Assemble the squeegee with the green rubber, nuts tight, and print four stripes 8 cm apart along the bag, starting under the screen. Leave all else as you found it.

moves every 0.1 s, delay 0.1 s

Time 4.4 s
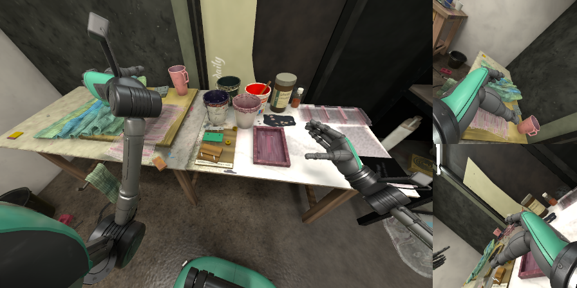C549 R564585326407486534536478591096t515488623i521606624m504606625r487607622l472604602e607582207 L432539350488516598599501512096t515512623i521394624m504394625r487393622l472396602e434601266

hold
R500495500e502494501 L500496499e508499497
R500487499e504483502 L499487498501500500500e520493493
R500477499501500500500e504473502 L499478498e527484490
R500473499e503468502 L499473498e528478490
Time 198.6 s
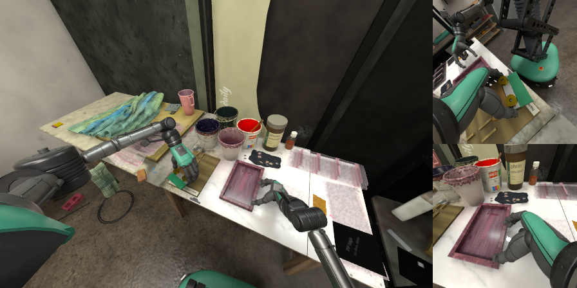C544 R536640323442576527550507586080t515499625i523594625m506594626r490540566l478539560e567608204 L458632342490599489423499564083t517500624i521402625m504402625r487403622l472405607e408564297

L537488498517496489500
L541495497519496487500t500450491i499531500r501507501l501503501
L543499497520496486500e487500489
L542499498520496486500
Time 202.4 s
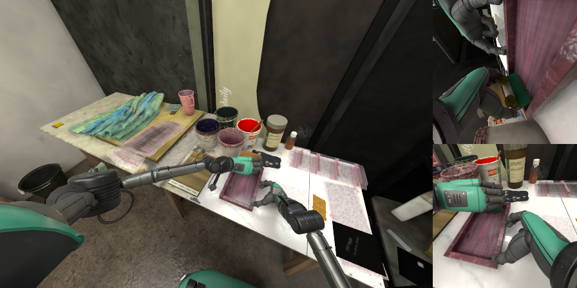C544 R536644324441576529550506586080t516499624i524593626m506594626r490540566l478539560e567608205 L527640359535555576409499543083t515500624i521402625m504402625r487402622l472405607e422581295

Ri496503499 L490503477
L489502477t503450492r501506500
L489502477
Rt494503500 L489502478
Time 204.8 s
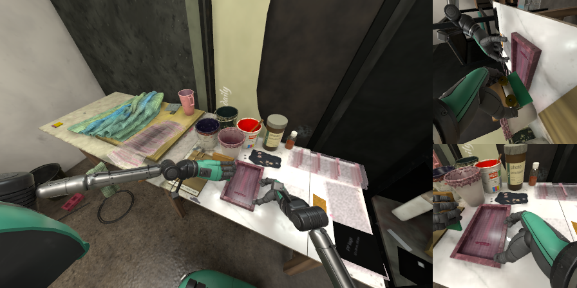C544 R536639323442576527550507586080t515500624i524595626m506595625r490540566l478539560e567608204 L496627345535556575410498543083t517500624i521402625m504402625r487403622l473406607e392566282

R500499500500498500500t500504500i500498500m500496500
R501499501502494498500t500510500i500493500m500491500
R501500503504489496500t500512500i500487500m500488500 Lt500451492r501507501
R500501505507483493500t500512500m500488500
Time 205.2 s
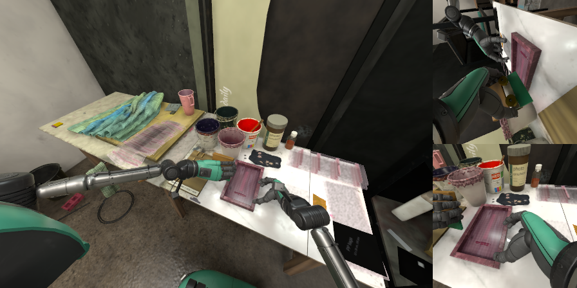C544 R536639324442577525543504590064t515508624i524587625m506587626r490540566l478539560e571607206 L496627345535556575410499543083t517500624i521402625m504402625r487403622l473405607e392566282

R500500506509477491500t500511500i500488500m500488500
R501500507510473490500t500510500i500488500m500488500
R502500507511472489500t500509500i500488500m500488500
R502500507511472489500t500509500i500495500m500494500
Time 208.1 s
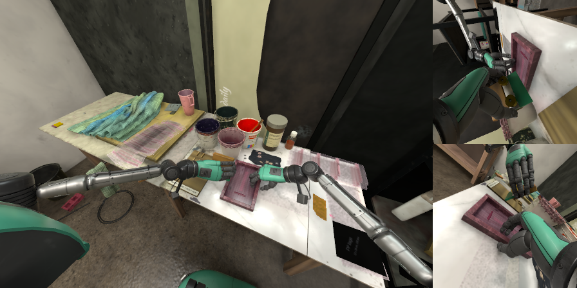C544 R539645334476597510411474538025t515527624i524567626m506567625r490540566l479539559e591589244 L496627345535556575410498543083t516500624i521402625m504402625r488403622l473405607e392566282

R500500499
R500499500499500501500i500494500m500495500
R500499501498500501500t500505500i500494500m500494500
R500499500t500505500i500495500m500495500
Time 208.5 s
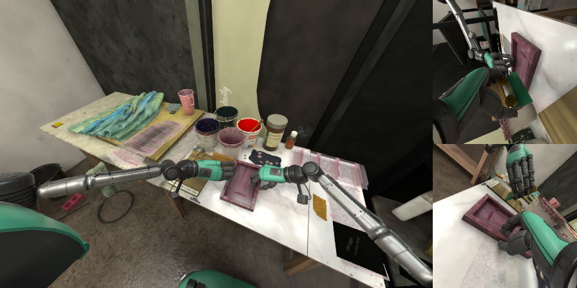C544 R539645334476597509411474538013t515533625i524560626m506561626r490540566l479539559e590589244 L496627345535556575410499543083t516500624i521402625m504402625r488403622l473405607e392566282

R500499499501500500500t500501499i500498499m500499499
Rt501509497i499495498m500497498r500500499l500500499
Rt502517494i498492497m500493496r500500497l501500497
Rt502522492i498489496m500491496
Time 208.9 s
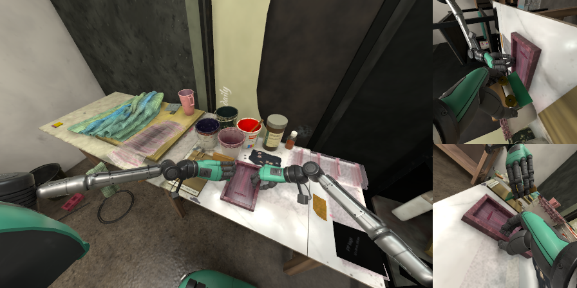C544 R539645334476597510411474538011t515534624i524559626m506560625r490540565l478539559e591589243 L496627345535556575410499543083t516500624i521402625m504402625r488403622l473405607e392566282

Rm499491496r500500497
R499499500t502521492i498488496m499490496r500500497l501500498
R499496500m499489495l501500498
R500492500r500500497l500500498
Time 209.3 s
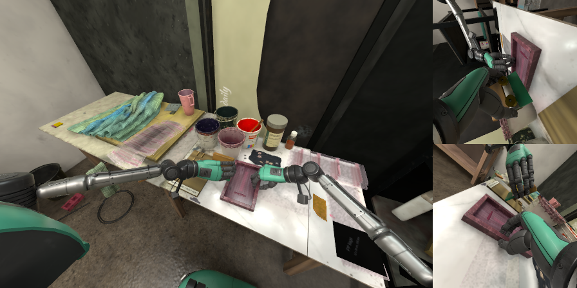C544 R539645334476597510411474538009t515535624i524559626m506559625r490540561l479539556e591589243 L496627345535556575410498543083t516500624i521402625m504402625r488403622l473405607e392566282

R501488500r500500497l500500498
R500486500
R500489499i498488495m499490495r500501498l500501498
Li498535499m501509499r501506500
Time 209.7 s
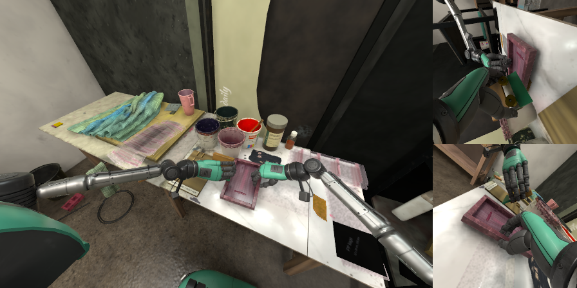C544 R539641334476597510411474538009t515535624i523558626m506559625r490540558l479539553e592588243 L496627345535556575410499543083t516500624i521402625m504402625r488403622l473405607e392566282

hold
R500500500r499501499l500501499
R501500500
R507499497
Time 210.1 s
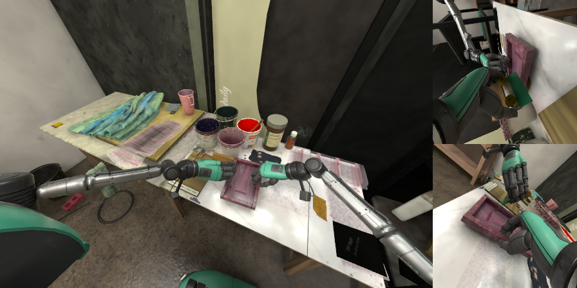C544 R539640334476597510411474538009t514535624i523558625m506559625r490541557l478541552e592588243 L496627345535556575410499543083t516500624i520402625m504402625r488403622l473405607e392566282

R514499493r500501499l500501499 Lt499453492i500534499m501509500r501507501
R522499489500501500500
R527499487
R529500486500501501500t503521492r500502499
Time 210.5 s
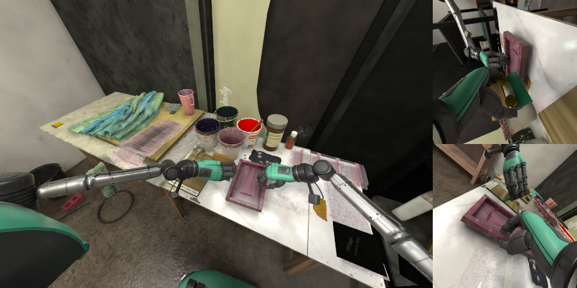C544 R547640330476597510411474539009t514535624i523558625m506559625r490542556l478542551e597587238 L496627345535556575410499543083t515500624i521402625m505402625r488402622l473405607e392566282

R528501487500501501500
R521505489 Lt500454493r500506500
R514509494500501500500
R506512497
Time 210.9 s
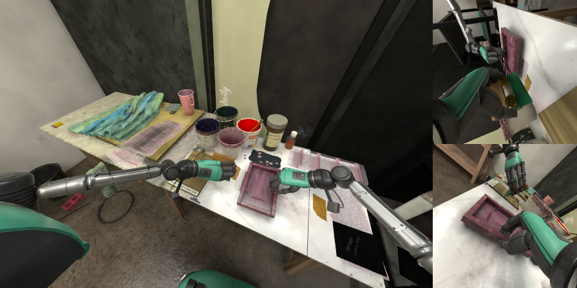C544 R557642326476596510412474540009t514535624i523558625m506559625r490543555l478542551e600587233 L496627345535556575410498543083t515500624i521402625m505402625r488402622l473405607e392566282

R502510499
R500506500 Lm500509500r501507501
hold
hold
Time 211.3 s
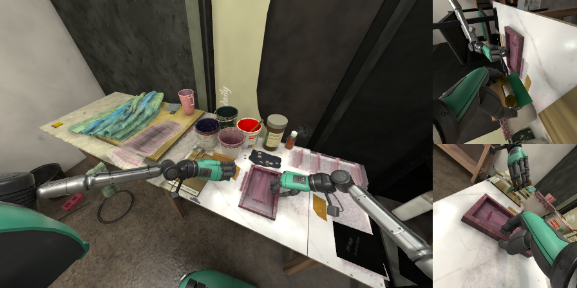C544 R557645326476596510412474540009t514535624i523558625m506559625r490543555l478542551e599588233 L496627345535556575410499543083t515500624i521402625m505402625r488402622l473405607e392566282

hold
R500499500499500500500t502511497i499494498m500495498
Rt500499500i500499500m500499500
Ri500501500m500501500
R500498499501500500500t500499500i500502500m500502500
R500491499t500499500i500502500m500503500 Lt501453493
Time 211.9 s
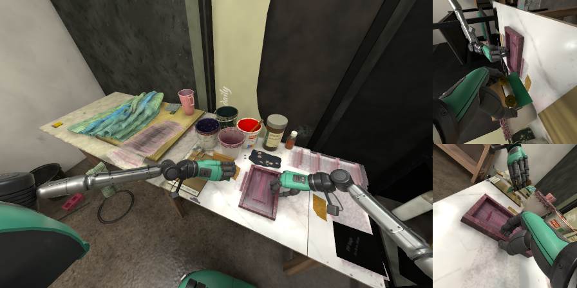C544 R557645326476597510412474540012t514532624i524559626m506560625r490543555l478542551e599588233 L496627345535556575410499543083t515500624i521402625m505402625r488402622l473405607e392566282

R500484499500501500500t500498500i500503500m500503500e508493497
R500482498497508504500t500492500i500509500m500508500r500498504l500499503
R500486496493517507500t501487500i500514500m500513500
R499493493490524510500t501483500i500517500m500517500r500498507l501498506
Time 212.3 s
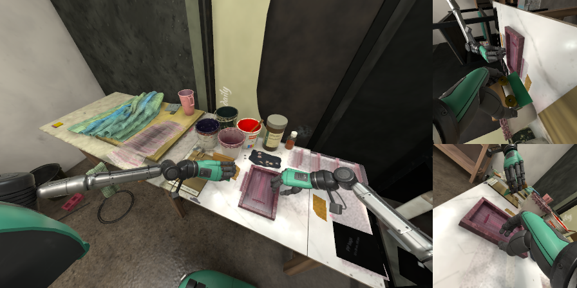C544 R557640325474596509417472548023t514528624i524566626m506566625r490542557l478541552e602586230 L497628345535556575410499543083t516500624i521402625m505402625r488403622l473405607e392566282

R499498493489528512500t501482500i500518500m500518500r500500504l500499504 L501499499
R500501493489530513500t500481500i500518500m500518500r500500504l500500503 L506500495
R500501493489530512500t500484500i500515500m500514500r500500502l500500502 L513501489501500499500
R499501493489529512500m500509500r500500502 L521502483502501499500
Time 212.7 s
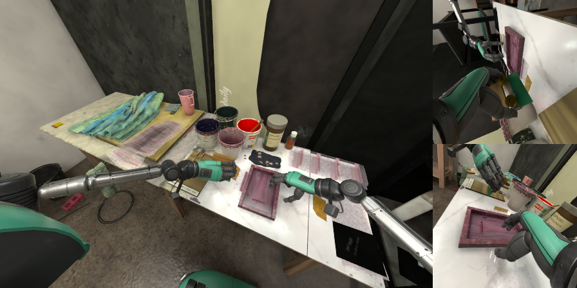C544 R557639323463593507443471577061t515509625i524585626m506585626r490541563l478540557e604586221 L497628344535556575410498543083t516500624i521402625m505402625r488403622l473405607e393567282

R499502492488529513500r500500502 L528502478503501498500
R499502493488530513500l501500501 L533503475503500498500
R499501493488530512500r500499501 L535504473503500499500
R498501492488529512500r500499501 L536504473503500499500
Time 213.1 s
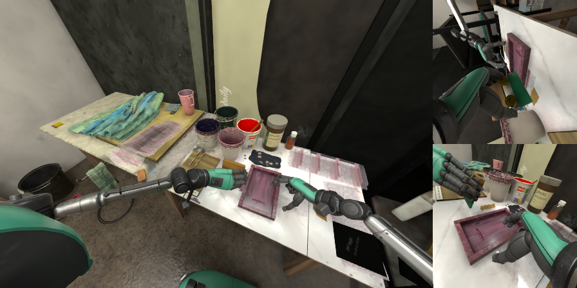C544 R556639320450586512491481598080t515499625i524594626m506594626r490541565l478540558e606585211 L511630335536553577410499544083t516500624i521402625m505402625r488403622l473405607e401585273

R499501492489529512500l500499501 L536504473503500498500
R499502493489529512500 L534504474503500498500
R500502494490526511500 L530503477503500499500t502453493i498535499r500506500l500502501
R501501495492520508500 L522503483502500499500
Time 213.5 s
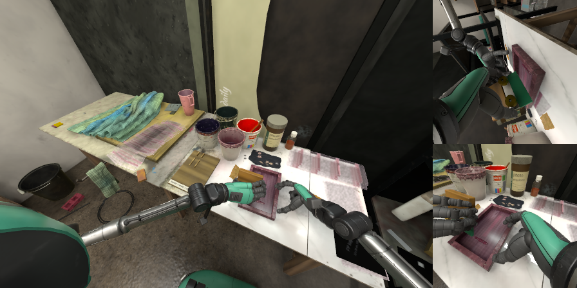C544 R555640317442579521533499594080t515499625i524594626m506594626r490540566l478539559e596594201 L526632324538549579410499544083t516500624i521402625m505402625r488403622l473405607e412598263

R501501496494514505500 L515501488
R500501498497507502500 L508500494
Lm500509500r501507501l500503501
R500499501500500500500
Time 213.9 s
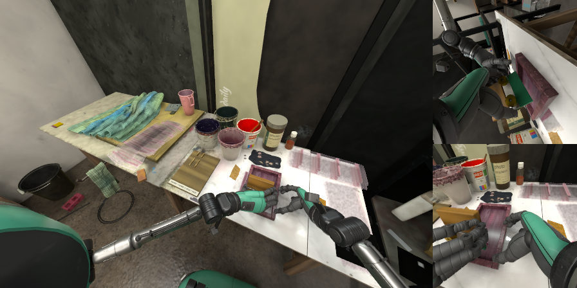C544 R555640316441577526548508587080t515499625i524594626m506594626r490540566l478539559e591597198 L531633320538548579410499544083t517500624i520402625m505402625r487403622l473405607e416601260

hold
R499500500 L500501499501500500500
R498504499 L500506498501498500500
R498509499 L501511498501496501500t500453493r501506500l500501501
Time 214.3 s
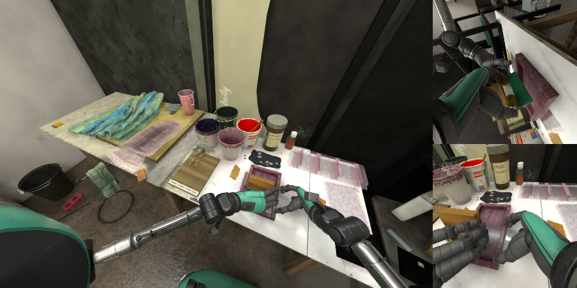C544 R555640316441576526548508587080t515499625i524594626m506594626r490540566l478539559e591597198 L531633320538547580410499544083t517500624i520402625m504402625r487403622l473406607e416601260

R499510499 L501512499
R500509500 L500512500501498501500
R500508500 L500510500t499454493i500535499l500503501
R500510499 L500509500
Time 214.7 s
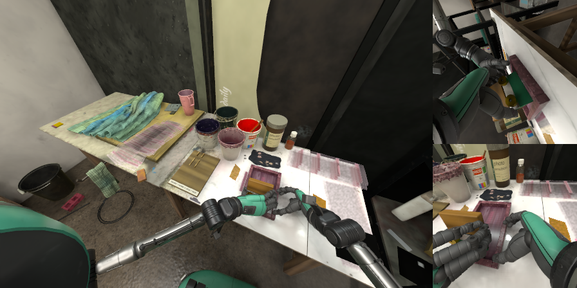C544 R555643316441576526548507587081t515499625i525594626m506594626r490540566l478539559e590598199 L532639319534546582408497540083t517500624i520402625m504402625r488403622l473406608e419603255

Rt499501500i498501500 L500505500l499501501
Rt498506501i498499500m500497500r500500499l501500499 Ll499499500
R499508499t498510501i497496501m500495500r500500497l501500497
Rt497511501 Lt499454493l500502501
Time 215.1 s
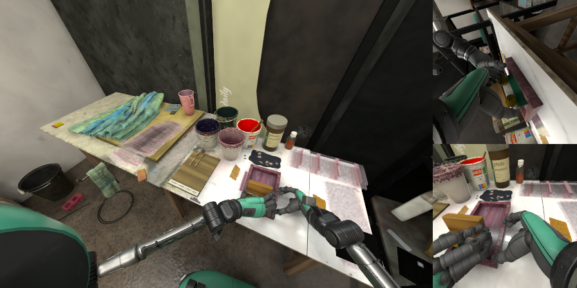C544 R555644316441576527548506587080t518499625i526595626m506594626r490540566l479539559e590598199 L532641319534546582408497540083t517500624i521402625m504402625r488403622l473406607e420603255

Rr500500497
Rt497507500i497496500r500500497l501500497
Rt496505500m500501500 L501500501
Rt496503500i497497500m500502500r500500497
Rt496501500m500503500r500501498l500501499 L501499501
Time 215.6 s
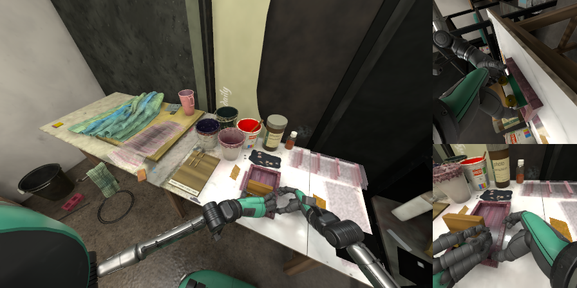C544 R555644316441576527548506587075t519502625i526595626m506590626r490540561l480539555e590598199 L532641319534546582408497540083t516500624i521402625m504402625r488403622l473406607e420603255

Rr499502499l499501500
Rt496500500i497498500r499501501l500501501
Rm500501500r500500502l500500502
Rt496499500i497499500r500500503l500500502 L500501501
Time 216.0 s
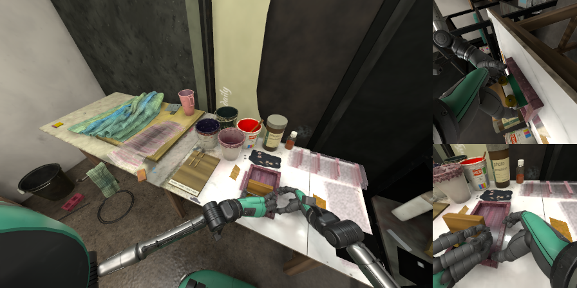C544 R555644316441576527548506587077t519501625i526595625m506592626r490541561l479540555e590598199 L532640319534546582408497540083t516500624i521402625m504402625r488403622l473406607e420603255

Rm500501500l500500502 L500502501
Rr500500502 L500502500
Rl501500502 L500502500
Rr500499501
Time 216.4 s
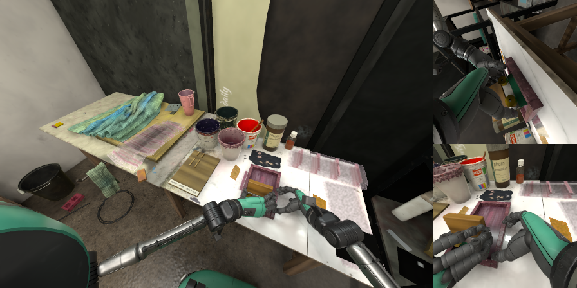C544 R555644316441576527548506587077t519501625i526595625m506593626r490541563l479540558e590598199 L532641320534546582408497540083t516500624i521402625m504402625r488403622l473406607e420603255

hold
Rt496500499
L502501503
Rl500500499 L504502507
L506502513
Rt496499500 L508501519
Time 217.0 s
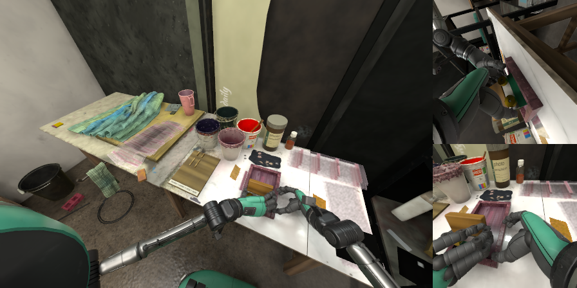C544 R555644317441576527548506587077t519502624i526595625m506593626r490540564l479540558e590598199 L532641321534546582408497540083t516500624i521402625m504402625r488403622l473406608e421603256

L510500522500500500500
Rl500500501 L510500523
L510500523
Rr500500501 L510500523
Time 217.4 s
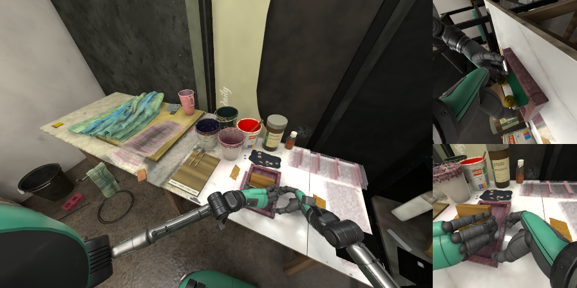C544 R555644317441576527548506587077t519502625i526596625m506593626r490540564l479540558e590598199 L536641330534547582408497540083t515500624i521402625m504402625r488403622l473408608e425602266

L510500523
L510500523
R499508498 L510500522
L509501522
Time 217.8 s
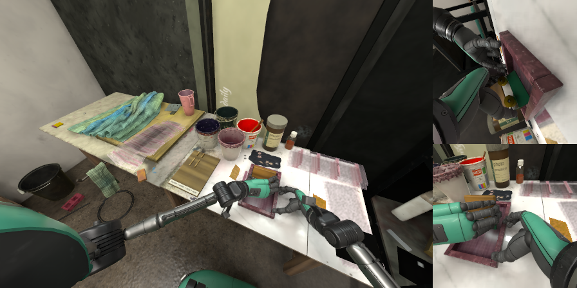C544 R555644317441576528548506587077t519502625i526596625m506593626r490540565l478540558e590598199 L540641339534547582408497540083t515500624i521402625m504402625r488403622l473408608e430600275

L509501522
L510501522
L510500521500501500500
L509500519e512491516
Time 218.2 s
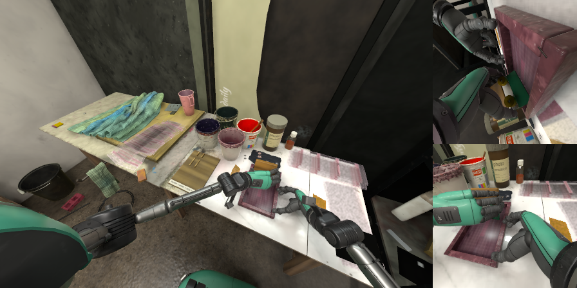C544 R555644317441576528548506587077t519502625i526596625m506593626r490540565l478540558e590598199 L543641347534547582408497540083t515500624i521402625m504402625r488403622l473408608e434597281

L506497515e509495509
L503489507e502498503
L501480502e497499501
L499473500t501454493r500508501e494499500
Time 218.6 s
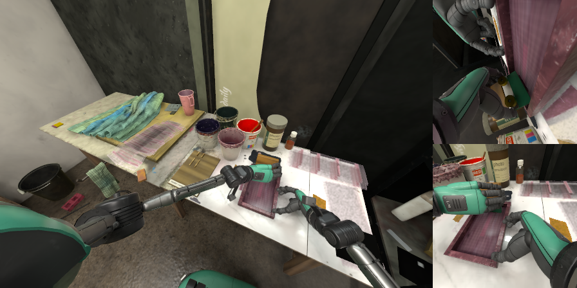C544 R555644316441576528548506587077t519502625i526595625m506593626r490540565l478540558e589598199 L546638353535547581409497540083t515500624i521402625m505402625r488402622l473407608e436594286

L491474497e487499498
L478480493e475498495
L466488490
L458494488
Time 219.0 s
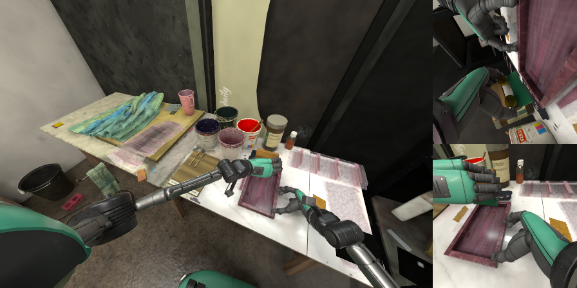C544 R555644316441576528548506587077t519502625i526595625m506593626r490540565l478540558e589598199 L540629351535547582409497540083t515500624i521402625m505402625r488402622l473407608e426593284

R499504498 L457497488
R499496498 L460499488
R499490498 L468499491t502454493
R500485499 L476499493
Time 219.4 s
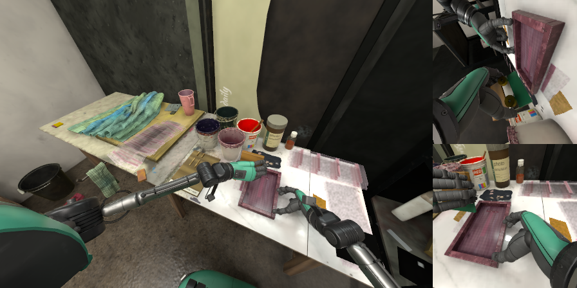C544 R555643316441576526548507587078t516501624i524594625m506593626r490540565l478540558e590598198 L523627345535547581409497540083t515500624i521402625m505402625r488402622l473407608e410588279

R500487500t499498500m500501500r500500501l500500501 L486499495
L494500497
Rr500500501
Rl501499501 L500500500
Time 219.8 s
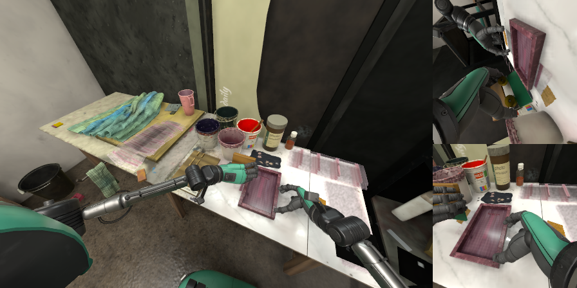C544 R555639316441576526548507587079t515499624i524594626m506594626r490540565l478540559e591597198 L518627343535546582409497540083t516500624i521402625m505402625r488403622l473407608e407587278

hold
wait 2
L499500499
hold
hold
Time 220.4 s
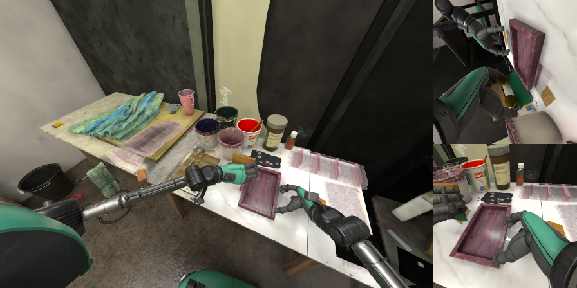C544 R555639316441576526548508587080t515499624i524594626m506594626r490540566l479539560e591597198 L517627343535546582408497540083t516500624i521402625m505402625r488403622l473407608e407587277

hold
R500500501502495499500t500505500i500495500m500495500
R500500503504490496500t500511500i500489500m500489500
R501499505507484493500t500512500i500489500m500488500
R500500505508479492500t500511500i500489500m500488500
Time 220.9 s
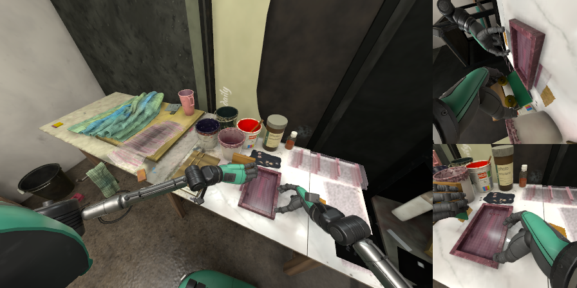C544 R554639316441578523539503592066t515506625i523586626m506587626r490540566l479539560e596594201 L517627343535546582408497540083t516500624i521402625m505402625r488403622l473407608e406587277

R501500506510474490500t500510500i500489500m500488500 Lt503454493r499508501
R501500507511472489500t500510500i500488500m500488500
R502499507511472489500t500509500i500489500m500492500
R502499507511473489500t500510500i500494500m500494500
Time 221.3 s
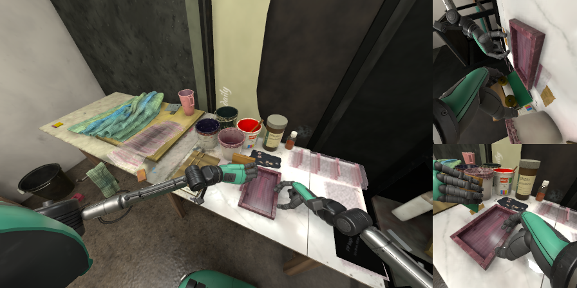C544 R555639319447583514503485599039t515518625i524573626m506572626r490540566l479539560e608584211 L517627343534546582408497540083t517500624i521402625m504402625r487403622l473408608e406587277

R502499507512472489500t500502499i500497499m500497499
R501499506512471489500t501516496i499491498m500489497r500501498l500500498
R500498506512471489500t500502500i500499500m500499500r500500501l500500499
R499499506511472488500t501510498i500496499m500496499r500500499
